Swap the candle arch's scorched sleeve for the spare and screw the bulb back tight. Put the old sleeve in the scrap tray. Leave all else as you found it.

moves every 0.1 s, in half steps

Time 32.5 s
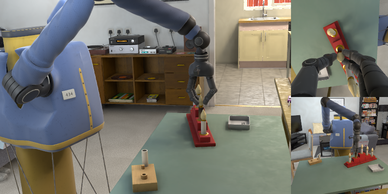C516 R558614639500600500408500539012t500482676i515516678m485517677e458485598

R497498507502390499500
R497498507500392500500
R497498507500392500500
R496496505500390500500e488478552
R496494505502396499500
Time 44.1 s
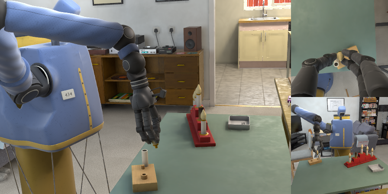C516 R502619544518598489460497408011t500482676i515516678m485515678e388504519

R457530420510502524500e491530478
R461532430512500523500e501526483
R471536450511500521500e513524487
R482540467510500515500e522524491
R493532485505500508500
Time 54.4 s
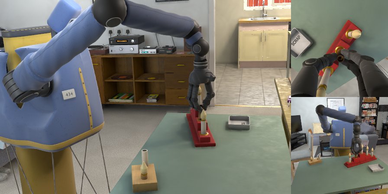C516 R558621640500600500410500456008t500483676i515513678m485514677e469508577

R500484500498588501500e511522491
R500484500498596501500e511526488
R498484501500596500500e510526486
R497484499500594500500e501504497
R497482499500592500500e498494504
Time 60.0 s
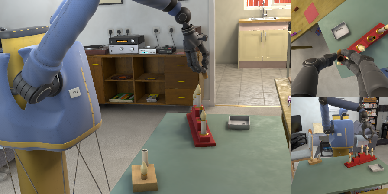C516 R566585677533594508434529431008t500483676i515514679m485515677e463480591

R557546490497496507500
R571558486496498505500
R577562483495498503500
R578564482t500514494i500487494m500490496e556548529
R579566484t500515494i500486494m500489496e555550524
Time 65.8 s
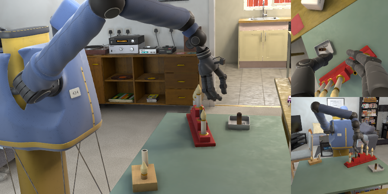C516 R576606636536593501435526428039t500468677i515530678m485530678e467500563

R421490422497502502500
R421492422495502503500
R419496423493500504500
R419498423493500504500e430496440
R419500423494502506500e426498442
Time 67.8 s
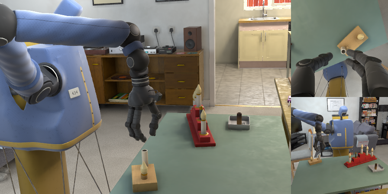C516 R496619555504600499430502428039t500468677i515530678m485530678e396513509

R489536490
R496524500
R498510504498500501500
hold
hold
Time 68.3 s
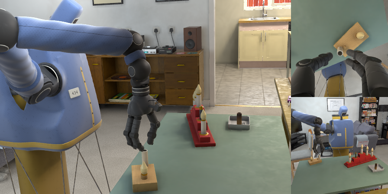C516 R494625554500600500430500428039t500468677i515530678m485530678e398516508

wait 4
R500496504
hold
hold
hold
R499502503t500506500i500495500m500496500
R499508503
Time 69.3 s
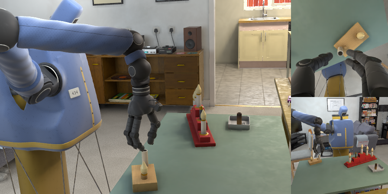C516 R494626554500600500430500428037t500469677i515529678m485529678e398516508

R499516503t500506500i500495500m500496501
R499520503t500506500i500495500m500496501e505510497
R499522503t500506500i500495500m500495500e505510497
R499522503t500506500i500495500m500494500
R499518503t500506500i500495500m500494500
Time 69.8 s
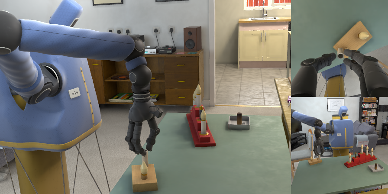C516 R494632554500600500430500428020t500479677i515521678m485522678e400518507

R501514502t500506500i500495500m500494500
R499508503t500506500i500495500m500494500
R499504503t500501500i500499500m500494500
R499502503t500504498i500497499m500497499
Rt500510495i500493497m500494497
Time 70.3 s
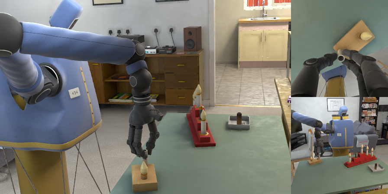C516 R495634554500600500430500428012t500483677i515518678m485516679e401519507

Rt500516493i500488495m500490495
Rt500516493i500488495m500489495
hold
hold
R499484503
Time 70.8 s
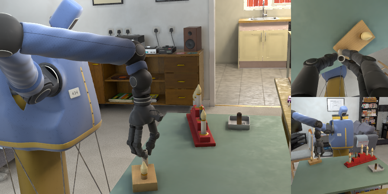C516 R495634554500600500430500428009t500485676i515517678m485516678e401520507

R499472503
R503456512497500495500
R510448524493500488500e487476510
R528446549489500479500e500468519
R545450573488500472500e518464524
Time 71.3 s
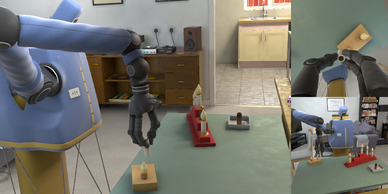C516 R498624559509600495430503428009t500485676i515517678m485516678e399514510

R556456586488500470500e532466529
R561460590492500472500e543468532
R561464590496500479500e553472533
R562466588500498486500e558472537
R564468592505498490500e563474541
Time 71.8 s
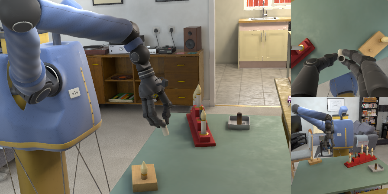C516 R514614581529595489432512428009t500485676i515517678m485516678e413503520

R564470592506498494500e566478541
R563472590507498496500e567482543
R563474590508498497500e566484546
R566472591508500497500e567486548
R567472593506500499500e569488551
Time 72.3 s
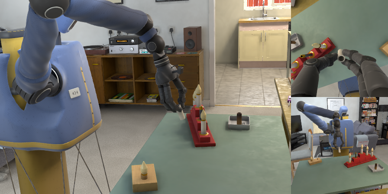C516 R532607605532595494433518428009t500485676i515517678m485516678e432496535

R564476592508498505500e574490558
R566476591507498512500e580490568
R568478590505498520500e590492583
R568482590504500526500e595498596
R560486581504500528500e591500601
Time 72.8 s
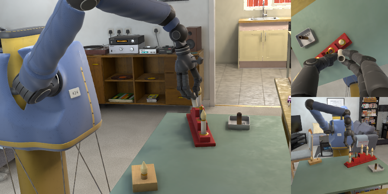C516 R549602628518598499431512428009t500485676i515517678m485516678e454492556

R551492570503500527500
R536502550499500522500
R524512535501500516500
R511514517500500507500
R501516506
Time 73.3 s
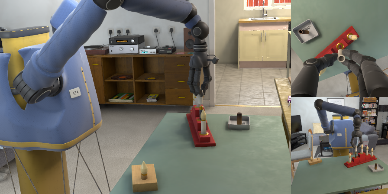C516 R558604640500600500430500428009t500485676i515517678m485516678e469494575

hold
R498502501
R499498503500500500500
hold
hold
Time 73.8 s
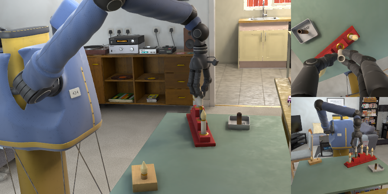C516 R558605640500600500430500428009t500485676i515517678m485516678e470495574

hold
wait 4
R499500503
R501504502
R501508502
R501508502
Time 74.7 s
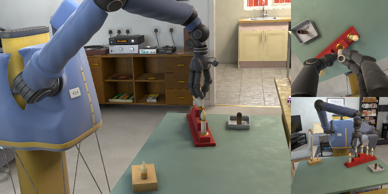C516 R558607640500600500430500428009t500485676i515517678m485516678e470496574

R499508503
R498508504
R498510504
R499510503
R499508503
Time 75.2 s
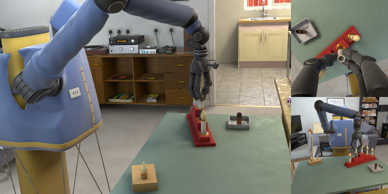C516 R558609640500600500430500428009t500485676i515517677m485515677e471497574

hold
hold
hold
R498512501
R499522503
R499536503
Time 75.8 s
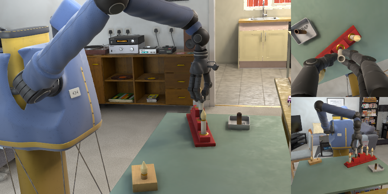C516 R558611640500600500430500428008t500485676i515517677m485515677e472498573

R499544503
R499546503
R499544503
R498538504
R497530502
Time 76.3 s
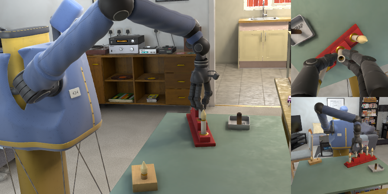C516 R558621640500600500430500428008t500485676i515517677m485516677e476504572

R498522501
R498514501
hold
Re505504504
hold
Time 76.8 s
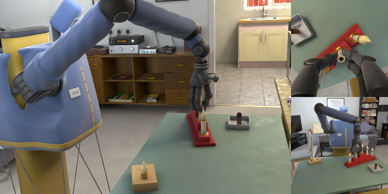C516 R558623640500600500430500428008t500485676i515517677m485516677e477505571

R499508503
R499510503t500516493i500487495
R498512501i500486495m500488496
R498514501t500516493
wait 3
R498506501t500509497i500493498m500493498
R498500501t500499500i500499500m500499500
Rt500499500i500501500m500501500
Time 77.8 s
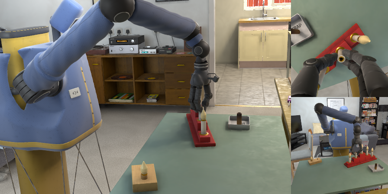C516 R558623640500600500430500428009t500485676i515517677m485516677e477504572

Rt500498500i500503500m500503500
R499500503t500497500i500504500m500504500
Rt500490500i500509500m500509500
Rt500483500i500515500m500517500
Rt500486500i500511500m500516500
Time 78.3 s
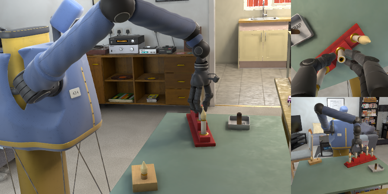C516 R558624640500600500430500428028t500475676i515526677m485525677e477505571

Rt500492500m500508500
hold
R499496503m500498500
R499484503
R497470502
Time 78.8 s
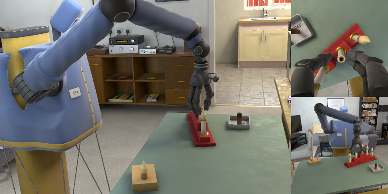C516 R558623640500600500430500428043t500467676i515532677m485533677e476504572

R494456499499500498500
R491452489500498493500i500500501m500500501e468472487
R476456465499496484500e443472451
R459468441499494475500e424480416
R446478421498492471500e407490396
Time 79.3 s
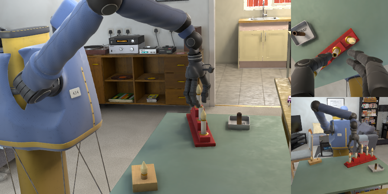C516 R554612633511599500432507427043t500467676i515533678m485533678e464497562

R441486412496492472500e399496395
R440490408492492476500e401500406
R440492408490492480500e407504414
R441496409490492487500e413508425
R441498409490492492500e415510432
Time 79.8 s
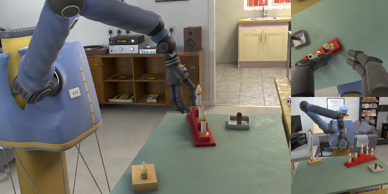C516 R539610608531595496441516421043t500467676i515532678m485533678e438497538

R443500408490492499500e422512443
R442498407489492502500e423514449
R442500407489494505500e424516451
R443500408489494505500e425520452
R445502407490494506500e426522454
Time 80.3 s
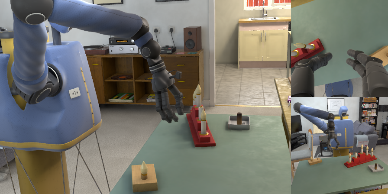C516 R524611583532594490447509416043t500467676i515532678m485533678e417500524

R445502407492492505500e424524458
R443504408490492506500
R442506407491494508500
R445506407494494513500e436532465
R446508406499492517500e442530470
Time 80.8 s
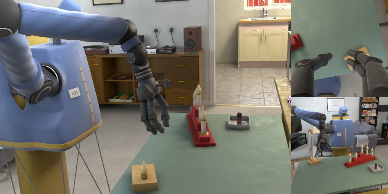C516 R509613558526596487453501412043t500467676i515532678m485532678e397508513

R446510406502492522500e450532472
R447516408507494526500e464534476
R452522415511494526500e476532480
R459526427512492523500e488526484
R470532448510494520500
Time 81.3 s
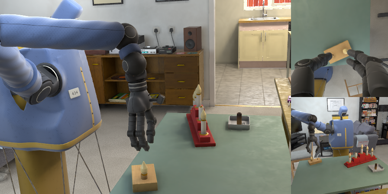C516 R495618534507600496459499409043t500467676i515532678m485532678e386515507

R483534468508496516500
R492528486
R498518497
R498508504500500500500
hold
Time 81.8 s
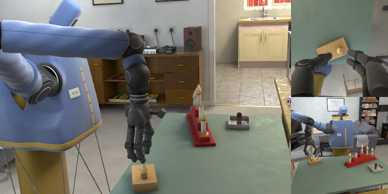C516 R493625530500600500461500408043t500467676i515532678m485532678e389518505

hold
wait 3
Ri500498500m500499500
R501504502t500504500i500494500m500494500
R501512502
R501522502t500504500i500494500m500494500
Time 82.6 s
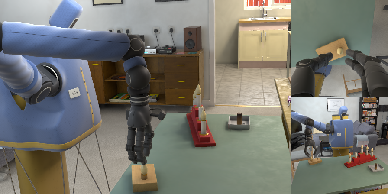C516 R493627530500600500461500408035t500470676i515528678m485528678e389519505

R501528502t500504501i500494500m500494500
R501532502t500504501i500494500m500494500
R499532503t500505500i500494500m500494500
R499526503t500506500i500494500m500494500e504512495
R498518504t500506500i500494500m500494500
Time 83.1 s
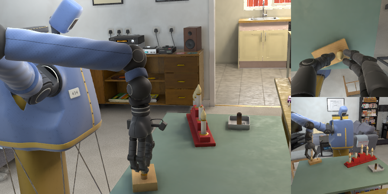C516 R493636530500600500461500408020t500477677i515519678m485519678e391523504

R498512504t500506500i500494500m500494500
R499508503t500506500i500494500m500494500
Rt500501500i500499500m500494500
Rt500503499i500497499m500498499
Rt500507497i500494497m500497498
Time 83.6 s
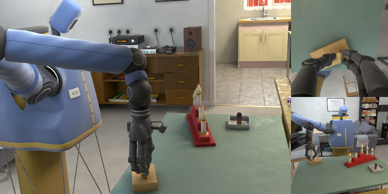C516 R493638530500600500461500408013t500480677i515516679m485515679e391523503

Rt500511496i500492497m500495497
Rt500510496
Rt500510496i500492497m500494498
R499494503
R499486503
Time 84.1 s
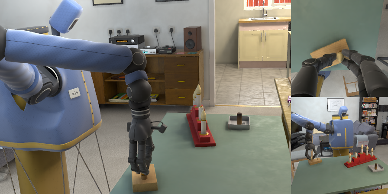C516 R493637530500600500461500408011t500481677i515516678m485515678e391523503

R500474504499500498500
R505460516494500494500
R513452532491500489500
R526450557487500482500e504472514
R539456577485500479500e516466518
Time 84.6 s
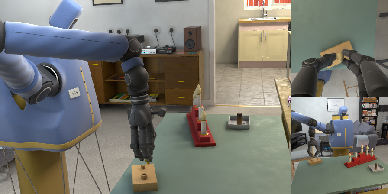C516 R498627538510599493461497408011t500481677i515516678m485515678e390519505

R547460591485500476500e527466521
R548464592490500476500e533472522
R549466594493498478500e538472523
R549468594498498482500e545472526
R549470594501498487500e554472530
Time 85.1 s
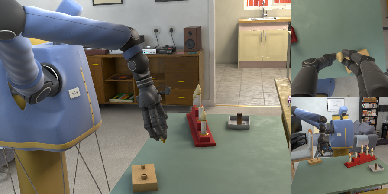C516 R511619562527595485461497408011t500481677i515516678m485515678e402508513

R553472592505498492500e558474532
R554474594507498496500e562476535
R552474595507498496500e563478536
R551472593507500496500e561480537
R551474593507500496500e560482540
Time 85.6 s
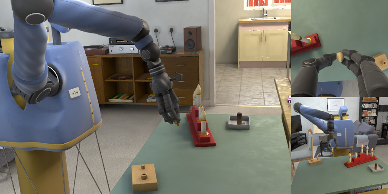C516 R526612586531595490461503408011t500481677i515516678m485515678e419500525

R552476595508498497500e561484542
R553476592508498497500e562486544
R554476594507498500500e566488549
R554476594507498503500e569490554
R554478594506498510500e574490562
